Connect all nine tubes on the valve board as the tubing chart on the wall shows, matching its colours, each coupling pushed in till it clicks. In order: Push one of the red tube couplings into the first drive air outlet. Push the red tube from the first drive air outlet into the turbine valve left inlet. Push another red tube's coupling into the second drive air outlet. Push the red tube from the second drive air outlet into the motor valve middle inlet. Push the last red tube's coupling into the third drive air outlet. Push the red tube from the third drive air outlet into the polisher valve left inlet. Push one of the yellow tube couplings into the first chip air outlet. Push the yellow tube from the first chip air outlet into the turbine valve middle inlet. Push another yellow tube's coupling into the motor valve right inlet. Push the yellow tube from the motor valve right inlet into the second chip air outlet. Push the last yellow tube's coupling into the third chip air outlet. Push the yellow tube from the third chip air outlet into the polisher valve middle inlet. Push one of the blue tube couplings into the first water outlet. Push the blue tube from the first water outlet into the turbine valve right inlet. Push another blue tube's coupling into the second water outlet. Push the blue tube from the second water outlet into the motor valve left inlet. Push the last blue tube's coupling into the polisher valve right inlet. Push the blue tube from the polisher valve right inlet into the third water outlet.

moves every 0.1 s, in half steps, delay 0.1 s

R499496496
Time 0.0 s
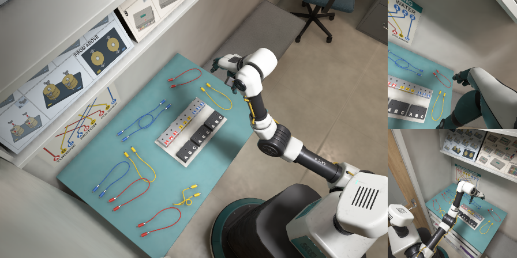C566 R538712397500600500437500577096t515488623i521606624m504606625r487607622l472604602e584728346

Rm500498500
Ri498500500m500481499r500489501l500498501
R500498497i496500500m500456485r500458494l502476507
Ri495500500m502444462r502436467l506446496
Rm502458456r503448447l507438468
Ri498500500m502482468r502476456l504462454
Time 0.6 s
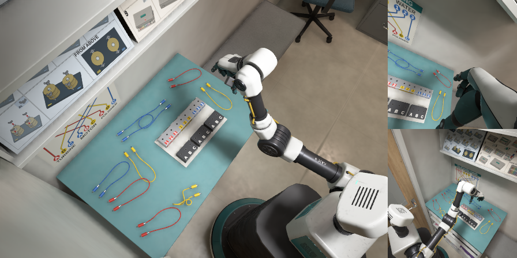C566 R538712397500600500437500578076t515488623i517605624m505553600r488551604l476564606e584728346

Rl502488463
Rm500499494l500500484
Rm500500496r500501495l501500494
R499498498500498500500r500500498l501500498
R498506501502494499500m500500498r500500498
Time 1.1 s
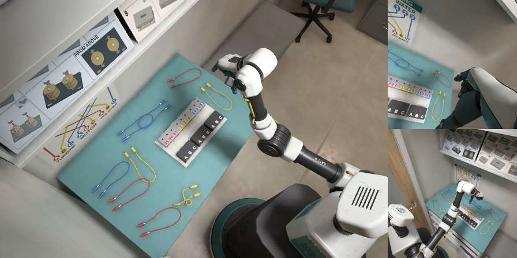C566 R538712397500600500437500577072t515488623i516605624m506544575r490540568l479538560e584728346

R497520509500484497500r500500498
R494538519502472496500r500500498
R491554528502462496500
R491570536502452496500
R492582537503444498500
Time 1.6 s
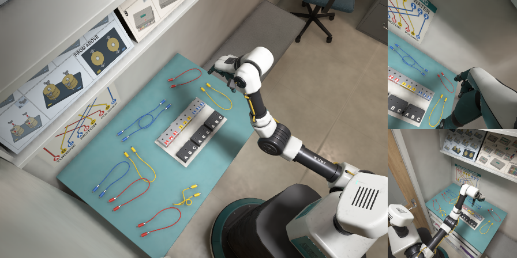C566 R536721403503600501422502562072t515488623i516605624m506544574r490540566l479539560e586732349

R493590539507440503500
R495596538509436506500
R496600537511434509500
R500598532515436514500
R504596527517440517500
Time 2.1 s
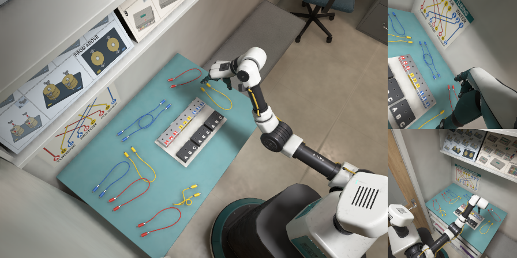C566 R535745413497600509401496513072t515488623i516605624m506544574r490540566l479539560e593746357

R506588523517446520500
R508578519517452520500
R509568513515460521500
R509554509514466520500
R508542504511474516500
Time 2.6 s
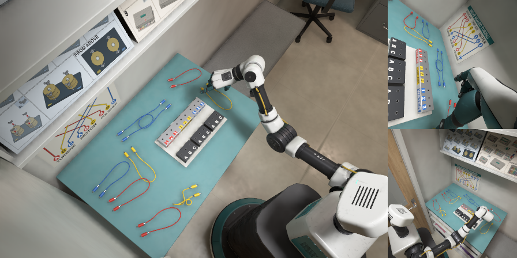C566 R536766419475595517407481470072t515488623i516605624m506544574r490540566l479539560e604761362

R507530503509482513500
R504518499506488508500
hold
hold
hold
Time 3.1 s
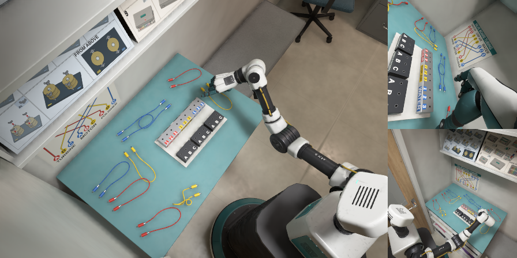C566 R537772420466592518413476458072t515488623i516605624m506544574r490540566l479539560e610767364

hold
hold
R499494496
R498492494
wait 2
R500496497
hold
Rt500505501i500495501
Rt500512501i500489501
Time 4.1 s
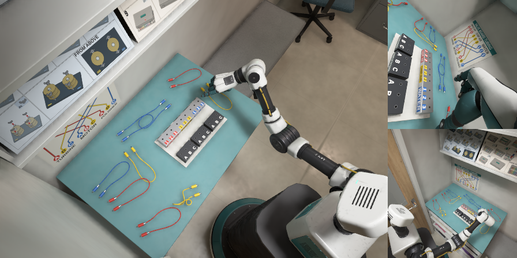C566 R536771420466592518413476458071t515488623i516605624m506544574r490540566l479539560e609767363

Rt500513501i500487501
Rt500512498i499487494
Rt500510493i500487487
Rt500513485i500487483
Rt500510485i501490488
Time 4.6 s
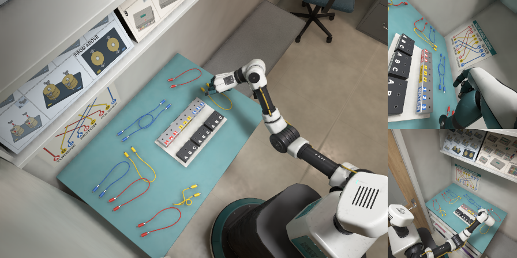C566 R536771420466592518413476458041t515507620i515583616m506544574r490540566l479539560e609767364

Rt501511489i501490495
Rt501511495i501490499
Rt501510498i500495500
Rt501503499i501496500
hold
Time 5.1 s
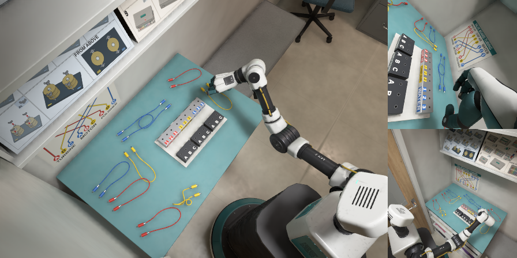C566 R536771420466592518413476458017t517524607i517569608m506544574r490540566l479539560e609767364

Rt500499500
Rt500502500i500499500
Rt500503500
Rt500501499i500497499l500500499
Rt500504499i500494498m500500498r500501498l500500498
Rt500501500i500499500m501500500r500501500l500500499
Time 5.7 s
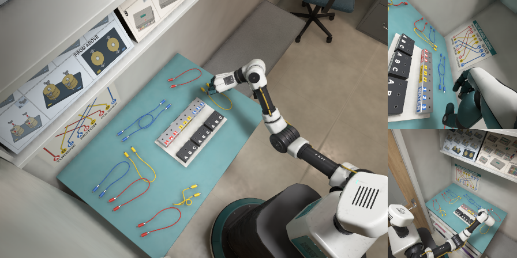C566 R536771420466592518413476458015t517526606i517567608m506544574r490540566l479539560e609767364

Ri499502501m500500501
Ri499503501r500500501l500500501
Ri500502500
hold
R508502504497508500500
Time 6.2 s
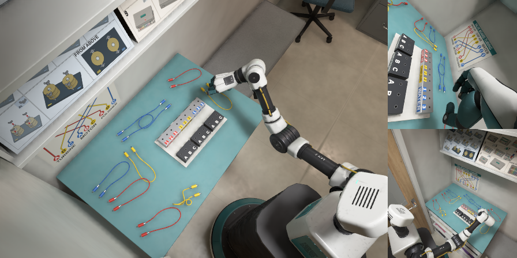C566 R536771420466592518413476458013t517527606i517567608m506543574r490540566l479539560e609767364

R524510520488522496500
R541518537479534495500
R554524550474544494500
R559528554471550493500
R562528554471554493500
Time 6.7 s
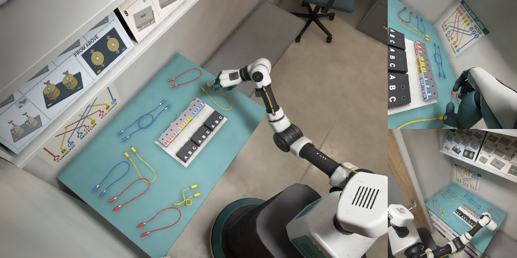C566 R545776428473596512404475485014t517527606i517567608m506543574r490540566l479539560e614769366

R560528551471552493500
R556526546475548496500
R550520541478542496500
R543518531482534498500
R528512519489524498500
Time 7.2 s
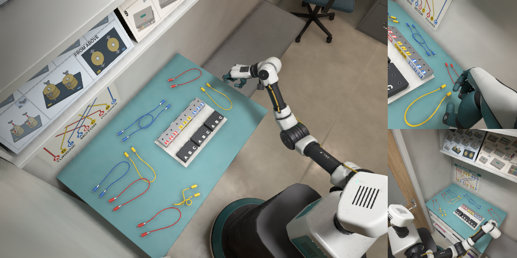C566 R559783440479598499406481529014t517527606i517567608m506543574r490540566l479539560e623772369

R515504507
R503496500
R500496497500500500500
hold
E498500
E482500
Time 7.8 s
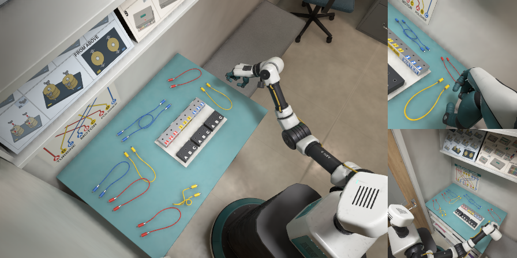C566 R562785442480598497409482537014t517527606i517567608m506543574r490540566l479539560e625773370

E453500
E419500
E392499
E380499
E386499
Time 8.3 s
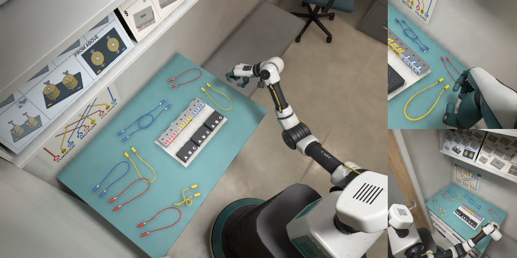C566 R562785442480598497409482537014t517527606i517567608m506543574r490540566l479539560e625773370

E409500
E444500
hold
hold
hold
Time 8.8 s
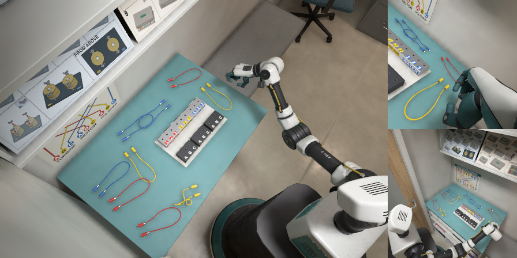C566 R562785442480598497409482537014t517527606i517567608m506543574r490540566l479539560e625773370

hold
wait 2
R499494496
R499484496e500486502
R499470496e500468500
R500462498e502458498
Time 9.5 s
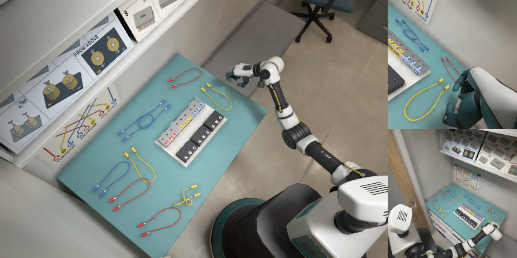C566 R562783442480598497409482537014t517527606i517567608m506543574r490540566l479539560e625772370

R501470496e502464498
R501490496
hold
hold
hold
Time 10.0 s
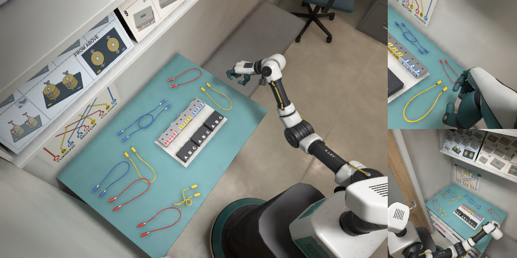C566 R563779442480598497409482537014t517527606i517567608m506543574r490540566l479539560e625766369

hold
hold
B501500504
B502499514
B504499526
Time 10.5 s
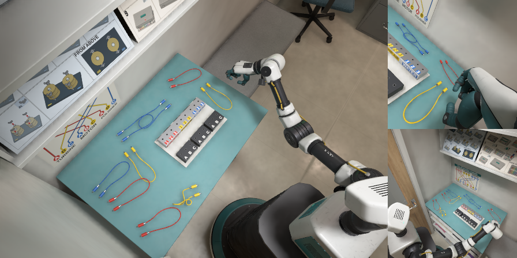C566 R561779441480598497409482536014t517527606i517567608m506543574r490540566l479539560e625766369

B506499537
B507499548
R497496497 B509498557
B510498565
B511498571
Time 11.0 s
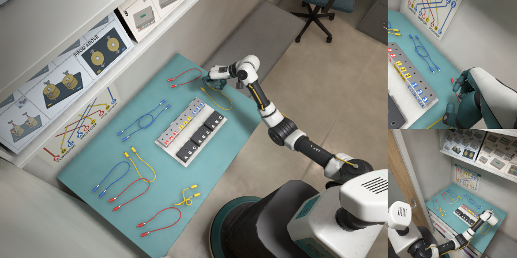C566 R530779431481598493404482520014t517527606i517567608m506543574r490540566l479539560e608766371

B512498574
B512498576
B512498576
B511497573
B511498568
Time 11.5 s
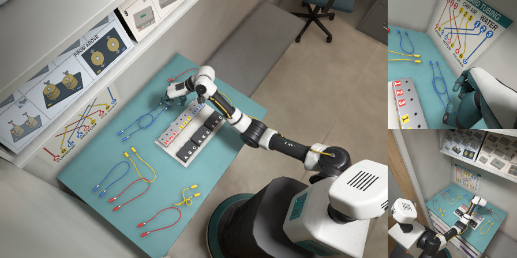C566 R485779403483598488402482492014t517527606i517567608m506543574r490540566l479539560e577766368

B510498561
B508498552
B506499544
B505499532
B503499520
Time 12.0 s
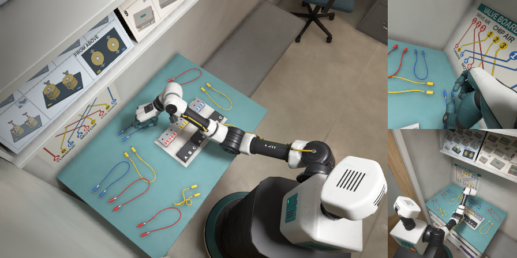C566 R459779376486598485406483472014t517527606i517567608m506543574r490540566l479539560e555766359

hold
hold
hold
hold
hold
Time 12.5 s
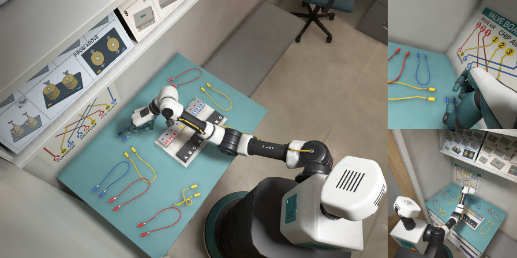C566 R457779373486598485406482470014t517527606i517567608m506543574r490540566l479539560e552766357

R513508533495518496500
R526518573489538496500
R541528608484552495500
R546528618482560496500
R552532622480564498500
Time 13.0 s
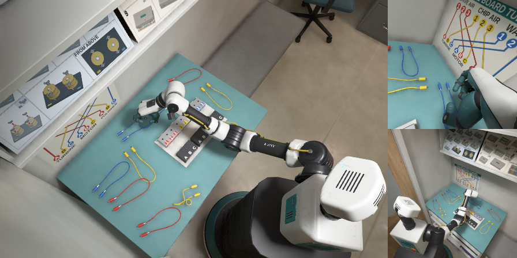C566 R462784388485597480401484497014t517527606i517567608m506543574r490540566l479539560e557770364

R553532621480564498500
R556532621480564500500
R558532620480564500500
R561534617481564502500
R564534618481564502500
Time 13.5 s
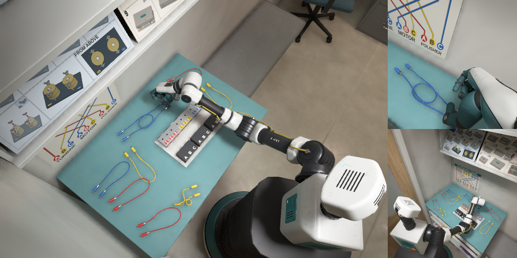C566 R475792419473593475415490552014t517527606i517567608m506543574r490540566l479539560e573775377

R567536615482564504500
R566536611484564505500
R565538599486560508500
R560536587487554510500
R553532568489544509500
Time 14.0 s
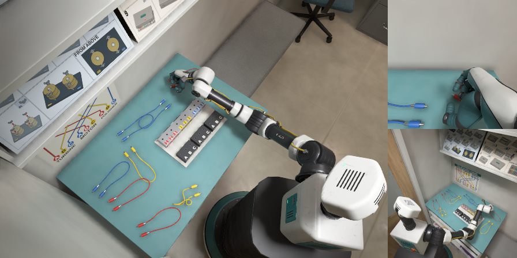C566 R490802447456588480454497589014t517527606i517567608m506543574r490540566l479539560e586776385

R541522549493534508500
R522510526496520505500
R509502508
hold
hold
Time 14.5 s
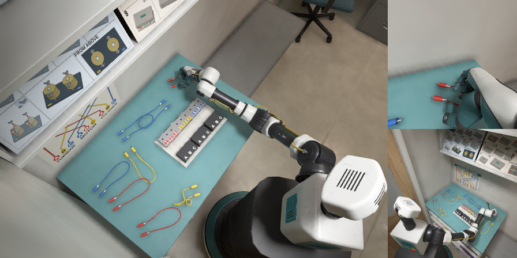C566 R497807457449585485473500596014t517527606i517567608m506543574r490540566l479539560e591777388

hold
hold
R479516496502490499500t500504500i500496500
R459536494502482499500t501505498i501495498m500500499r500500499l500501499
R459544489500484500500t500503500i500497500m501500500r500499500l501500500
R473538491t501505498i501494498m500500499r500500499l501500499
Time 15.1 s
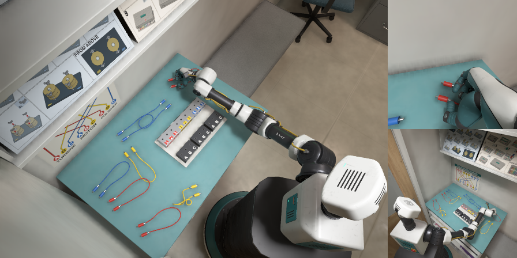C566 R492812456451585482466500594008t517530605i518564607m506543574r490540566l478539559e585775386

R489526493t500500501i500500501m500500501r500500501l500500501
R501512494t501503499i501495498m500500499r500501499l500500499
R505504496t500498501i500503501m500500501r500500501l500500501
R504502495t500498501i499502501
R502502496
